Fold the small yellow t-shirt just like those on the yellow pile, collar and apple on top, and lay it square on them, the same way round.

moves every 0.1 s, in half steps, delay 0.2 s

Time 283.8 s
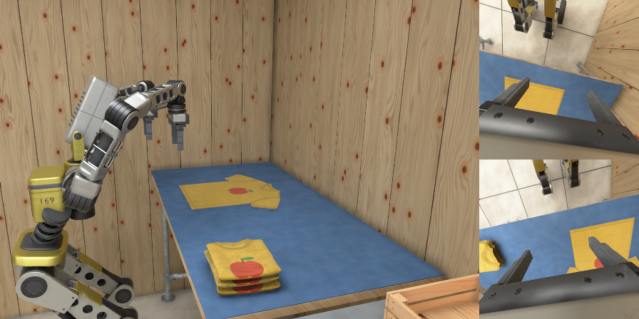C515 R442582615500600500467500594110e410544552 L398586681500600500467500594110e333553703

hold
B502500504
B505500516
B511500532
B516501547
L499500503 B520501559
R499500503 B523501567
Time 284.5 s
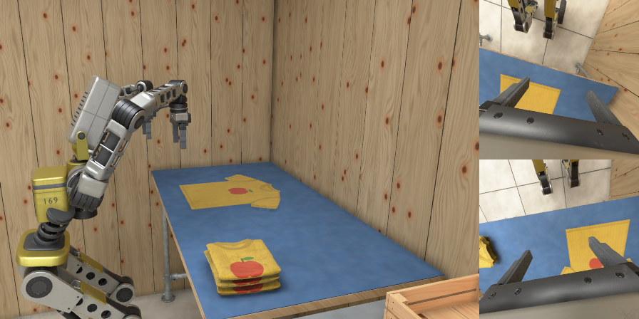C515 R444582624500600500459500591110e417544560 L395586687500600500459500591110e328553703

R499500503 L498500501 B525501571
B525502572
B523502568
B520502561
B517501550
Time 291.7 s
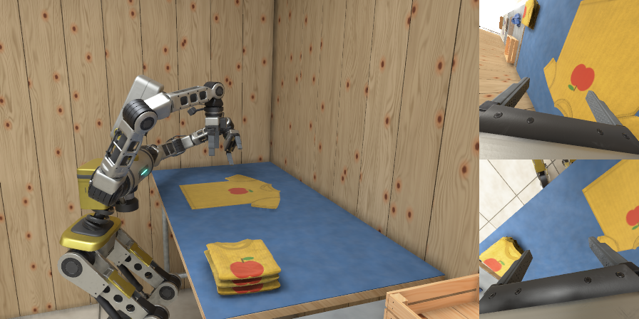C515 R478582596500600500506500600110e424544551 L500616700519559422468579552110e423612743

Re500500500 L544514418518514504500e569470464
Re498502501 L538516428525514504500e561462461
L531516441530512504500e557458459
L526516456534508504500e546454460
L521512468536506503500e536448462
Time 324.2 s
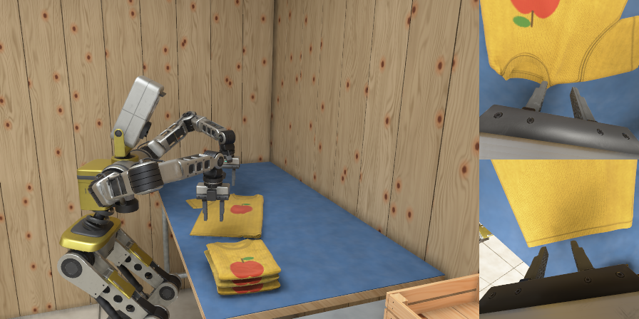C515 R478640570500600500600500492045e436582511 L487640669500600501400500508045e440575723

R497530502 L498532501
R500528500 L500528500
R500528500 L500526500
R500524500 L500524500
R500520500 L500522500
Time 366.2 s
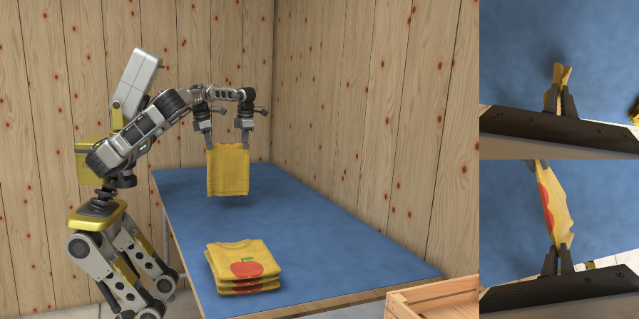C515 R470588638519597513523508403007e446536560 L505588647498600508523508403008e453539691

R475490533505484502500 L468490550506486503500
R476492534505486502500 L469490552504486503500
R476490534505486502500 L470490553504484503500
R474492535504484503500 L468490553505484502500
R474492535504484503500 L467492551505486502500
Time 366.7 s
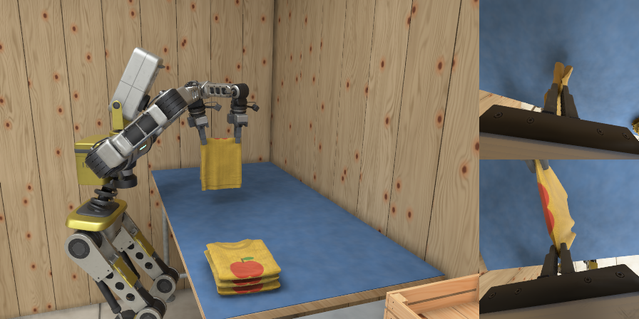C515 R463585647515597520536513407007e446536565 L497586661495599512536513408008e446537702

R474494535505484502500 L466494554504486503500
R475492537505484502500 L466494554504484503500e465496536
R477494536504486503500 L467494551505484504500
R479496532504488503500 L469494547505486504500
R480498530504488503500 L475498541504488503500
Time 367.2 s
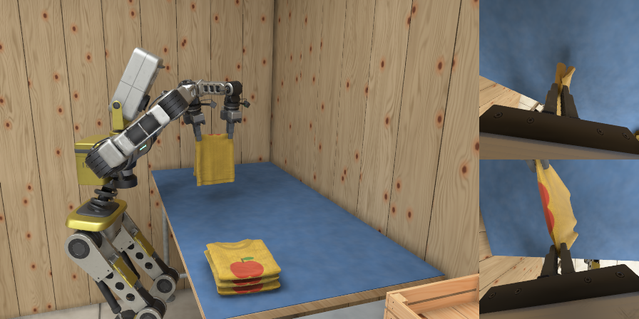C515 R457583657510596525548517414007e447537571 L488584675491598515548517414008e438536713

R482498526504490503500 L477498536503490501500
R485498522503492501500 L480498530503492501500
R489498518503492501500 L484498525504494503500
R492500514 L487500518503494501500
R495500507501496502500 L492500514
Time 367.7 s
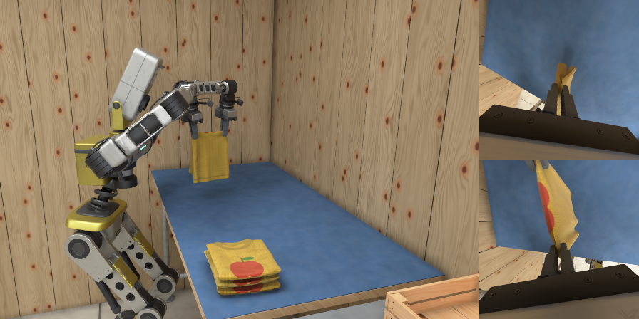C515 R452583663506596528555520419007e447538576 L482584684488598517555520419008e432538719

R496500505 L495500507500498500500
L499500503
L500500500501500502500
hold
hold
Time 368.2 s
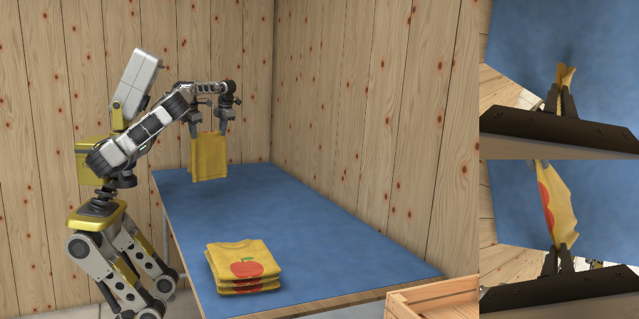C515 R451583665505596529557521420007e447539577 L481584686488598517557521420008e431538721

hold
hold
hold
hold
hold
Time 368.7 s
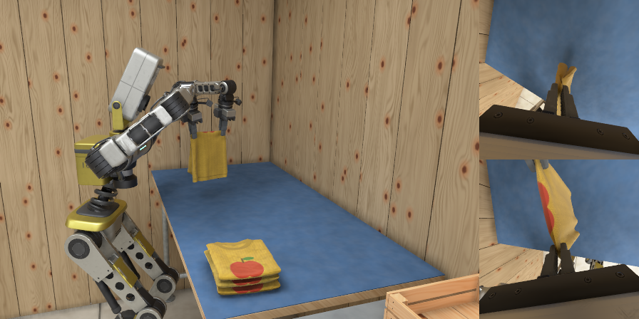C515 R451583665505596529557521420007e447539577 L481584686488598517556521420008e431538721

hold
hold
hold
hold
hold
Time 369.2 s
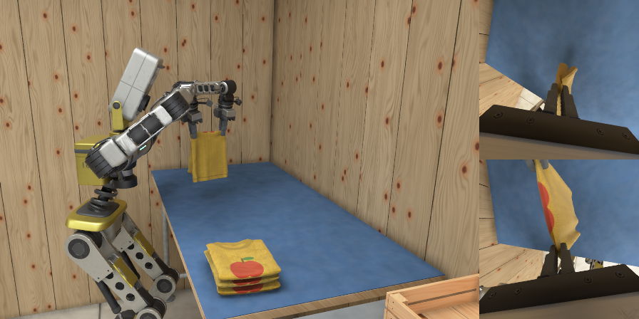C515 R451583665505596529557521420007e447539577 L481584686488598517556521420008e431538721

hold
hold
B500500498
B499500493
B498500484
B496500475
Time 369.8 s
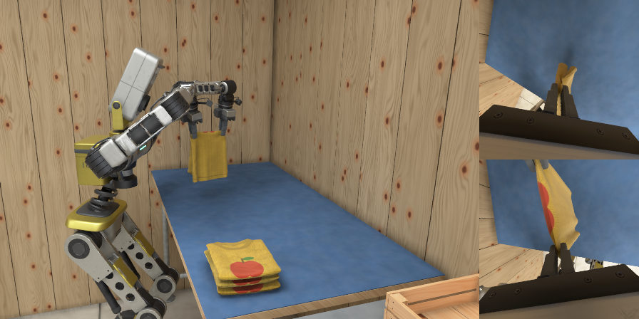C515 R452583664505596529556521420007e446539577 L481584685488598517556521420008e432538720

L501500497 B495500467
B494500459
R501500497 B493500451
B492501445
B491501439
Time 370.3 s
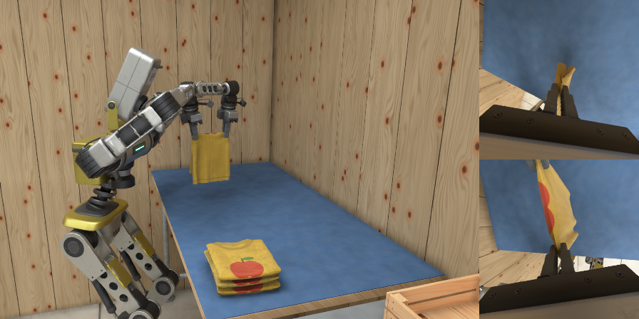C515 R454583654509596528545521413007e437539569 L486584671490598519545521413008e442538713

L500500500 B491501433
B490500428
L501500497 B490501424
B489501420
B488501418
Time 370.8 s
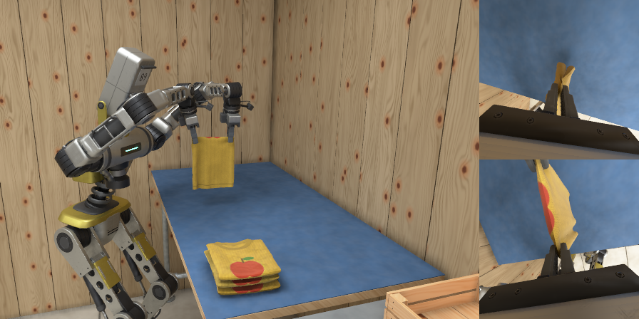C515 R456583635516596525522521405007e418539557 L491584644495598521522521405008e459538695

B488501416
R499498498499502498500 B488501416
B488501416
R500500500 B489501418
L500498500 B489501419
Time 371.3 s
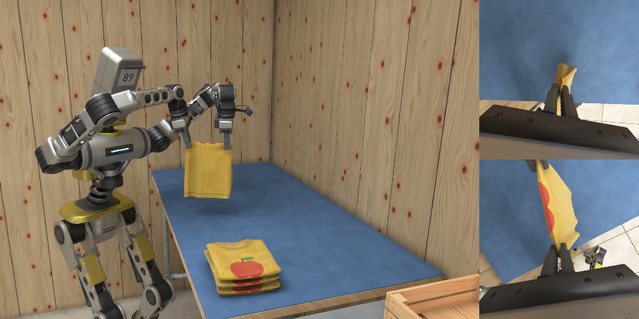C515 R452583613523596518491521403007e391539549 L488584610502598521491521403008e472538668

B489500422
B490500426
B490501431
B491501436
R501500502 B492501442
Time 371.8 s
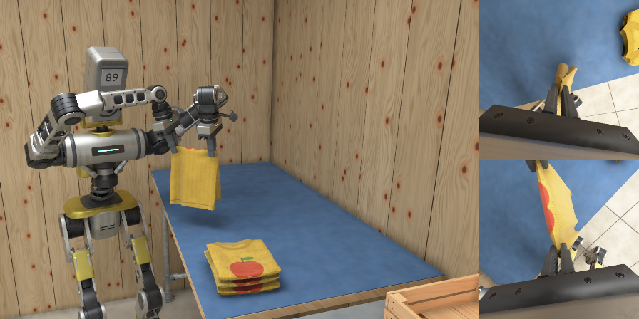C515 R441583594527596511464521409007e366539550 L475583581508598520464521409008e477538641

B493500449
L501500502 B494500456
R501500502 B495500463
B496500471
B497500480
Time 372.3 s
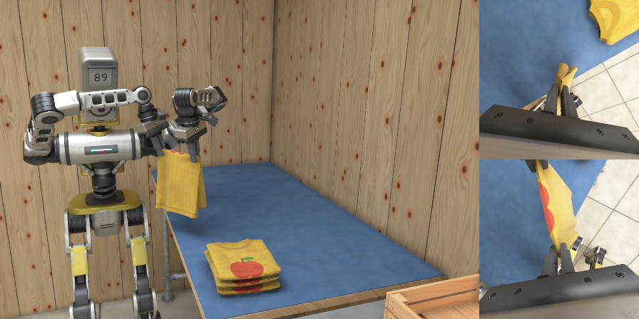C515 R432583584529596506448521417007e350539554 L463583565511598518448521417008e476538624

B498500489
R501500502 L501500502 B501500496
B506500500
B515500501
B524500500
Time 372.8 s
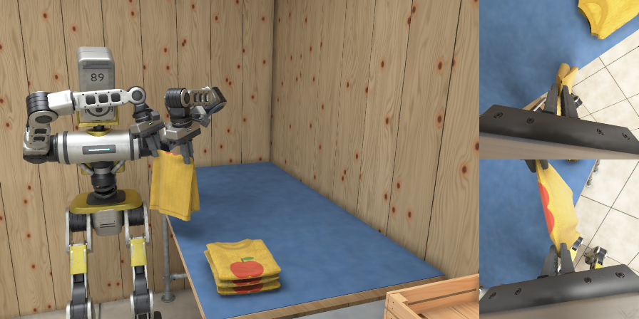C515 R430583581529596504445520419007e347539555 L460583561512598518445521419008e476538620

L501502497 B533500500
B541500500
B549500500
B555500500
B560500500
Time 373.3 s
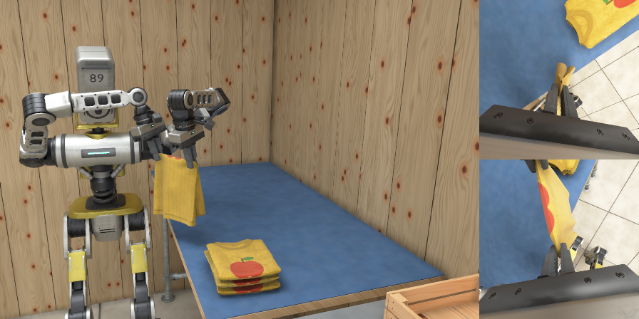C515 R436583564529596504445520419007e352539537 L466583544512598517445521419008e481538602

B564500500
B567500500
B570500500
B571500500
B571500501
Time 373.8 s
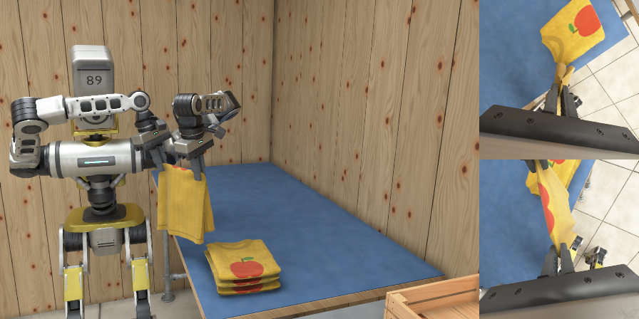C515 R446583530529596504445520419007e362539504 L476584510512598518445521419008e491538569

B570500501
B568500500
B564500500
B559500500
R501498502500498500500 B553500500
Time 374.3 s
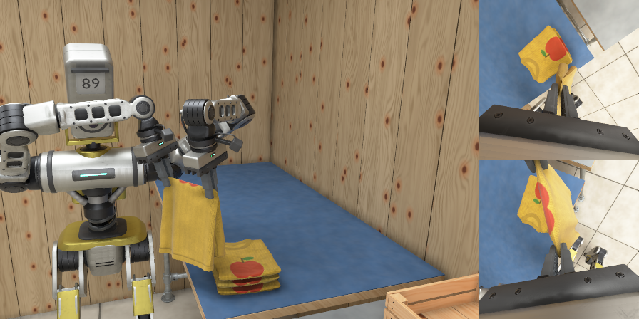C515 R457583495529596505445521419007e373539469 L487584475512598518445521419008e502538534

B547500500
R498500501500500500500 B540500500
B532500500
B524500500
B515500500
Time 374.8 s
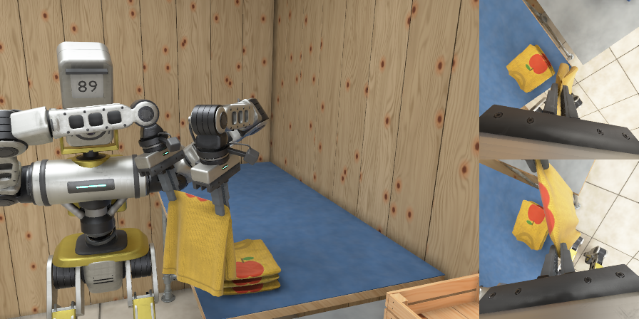C515 R464583472529596505445521419007e380539446 L494584452512598518445521419008e509538511

B506500501
B500500506
B499500515
B500500526
R503500501 L503500501 B501500537
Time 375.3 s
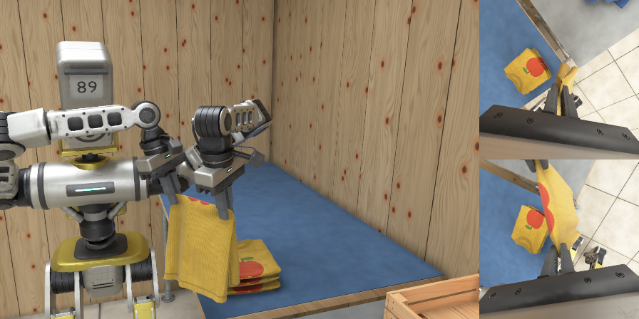C515 R466583470529596505447521418007e383539442 L496583451511598518447521418008e510538510

B501500548
B500500557
L501500502 B500500564
B500500570
B500500575
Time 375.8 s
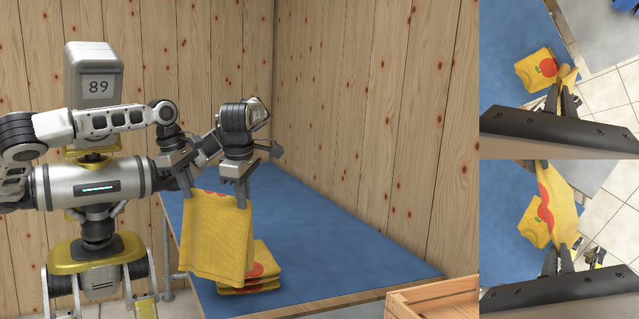C515 R474583484527596511463521409007e397539441 L507584470508598520463521410008e510538531

R501500502 B500500578
B500500580
L500500500 B500500581
B500500579
B500500576
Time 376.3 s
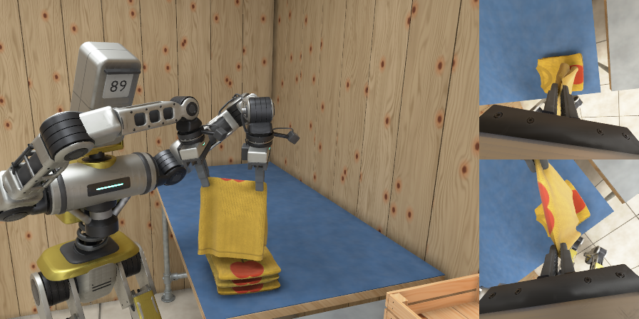C515 R481583508523596518490520403007e420539445 L517584504502598521490521403008e502538563

B500500571
B500500565
B500500558
R499500498 B500500550
B500500540
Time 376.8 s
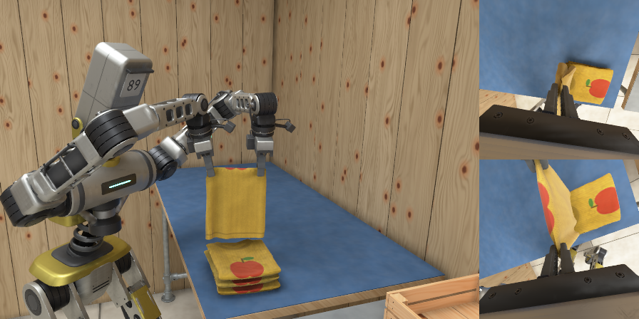C515 R481583529518596523515520403007e438539453 L517584535497598521515521403008e487538589

L501500497 B500500529
R501500497 B500500518
hold
L501500497
hold
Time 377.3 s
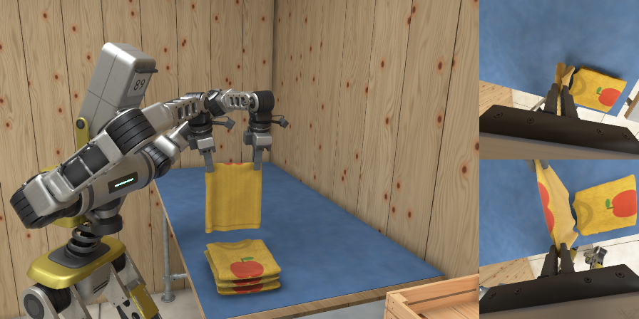C515 R480583537515596525525520405007e444539457 L514584547495598520524521405008e480538597

hold
hold
hold
hold
hold
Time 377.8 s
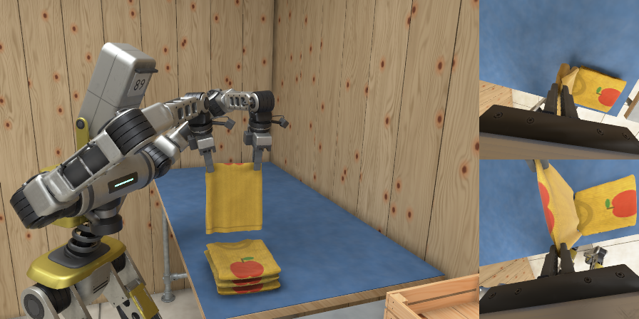C515 R480583537516596525524521405007e444539457 L515584546495598521524521405008e481538596

hold
hold
hold
hold
hold
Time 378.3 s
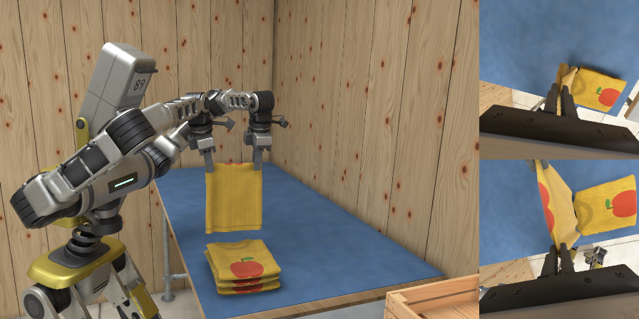C515 R480583537516596525524521405007e444539457 L515584546495598521524521405008e481538596

hold
hold
hold
hold
hold
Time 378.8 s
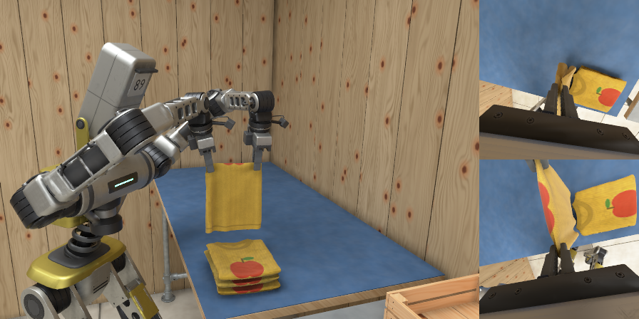C515 R480583537516596525524521405007e444539457 L515584546495598521524521405008e481538596

hold
hold
hold
hold
hold
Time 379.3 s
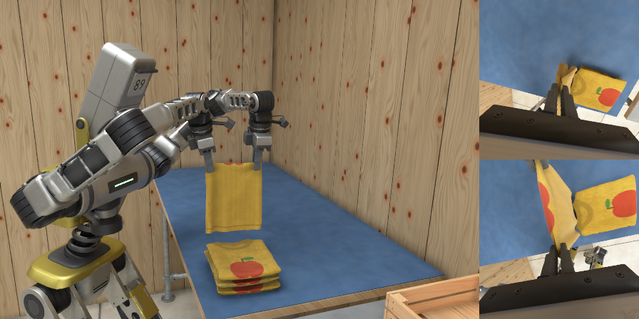C515 R480583537516596525524521405007e444539457 L515584546495598521524521405008e481538596

hold
hold
hold
hold
R499502503 L497502502
R497506506 L494506506
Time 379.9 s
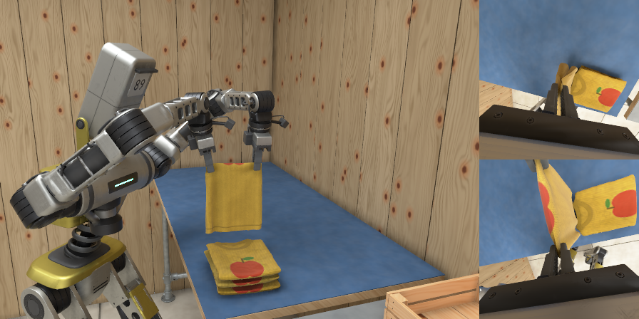C515 R480583537516596525524521405007e444539457 L515584546495598521524521405008e481538596

R493510508 L491510509
R490512510501498502500 L491512512
R488516511501500502500 L491516512
R491520512 L490520510
R491524509502500499500 L491524508503500501500
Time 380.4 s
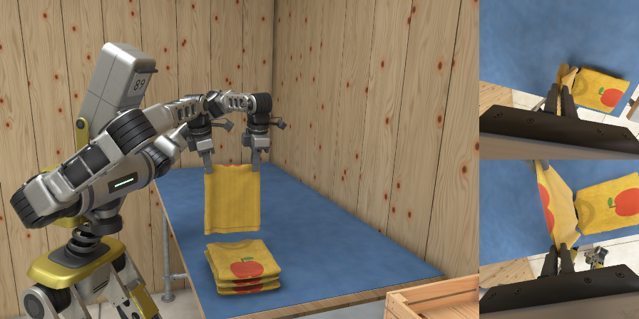C515 R478585539515596525525521405007e444539458 L513586548495598521524521405008e480539599

R493526504503500501500 L495526503
R498528497503500501500 L500528496503500501500
R503530489503500501500 L501530490503500501500
R505526481503500501500 L504526482503500501500
R505520476503500501500 L505520476503500501500
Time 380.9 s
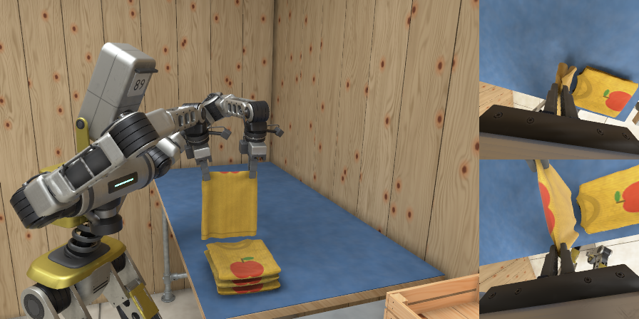C515 R476591540515595526524522406007e445541457 L511592549494597522524523406008e481542601

R506514474503500501500 L508514473503500501500
R508508470503500501500 L508508470503500501500
R509506467503500501500 L509506467503500501500
R509506467503500501500 L508506466
R507508468503500501500 L507508468503500501500
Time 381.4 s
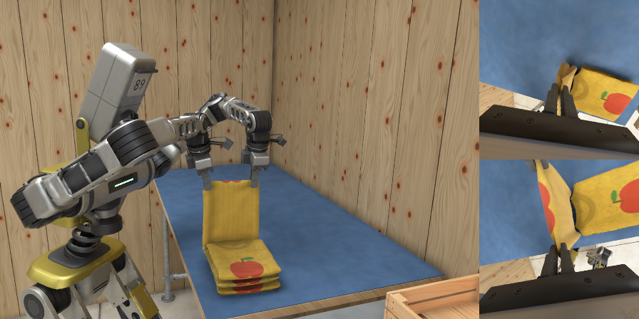C515 R478596534514595529524525406007e446544450 L513597543493597525524526406008e484541594

R507508468504500500500 L508510470504500500500
R507512468 L508510470
R508514470504498503500 L508512470503500501500
R508516473504498503500 L508516473503500501500
R508516473505500502500 L508518473504500500500e508498461
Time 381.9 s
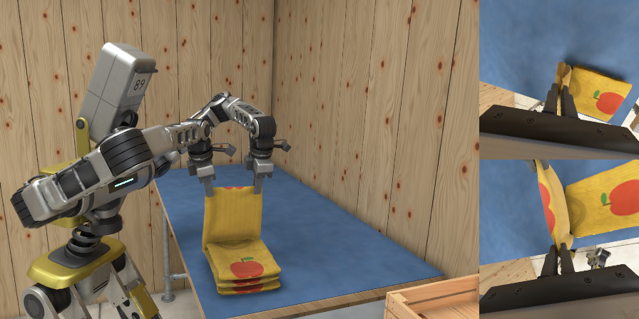C515 R480599525514594532524528407007e445548440 L515600534493596528524529407008e489540583

R508518473 L508518473504500500500
R506518474503500501500 L505518472504500503500
R506520474503500501500 L506520474504498503500
R506520474505500502500 L507520476
R507520476 L507520476504500500500
